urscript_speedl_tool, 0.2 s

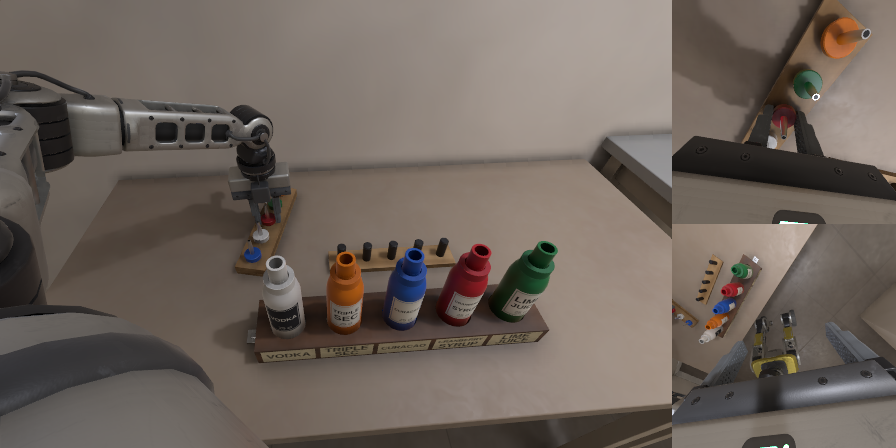R 324 -1 93, 0 100 0, 81 0 -59, 110. L -145 482 503, 0 100 -1, 99 0 17, 30. Base. Head 36 45. Camera 1301, 0 71 71, 100 0 0

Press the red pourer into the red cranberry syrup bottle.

speedl(in_tool([0.000, 0.000, 0.000, 0.00, 0.00, 0.00]), a=5) # right
rq_move(0) # right
speedl(in_tool([-0.004, 0.004, -0.098, 0.00, 0.00, 0.00]), a=5) # left
rq_move(252) # left
set_base([0.000, 0.000, 0.00])
set_head([0.00, 0.00])
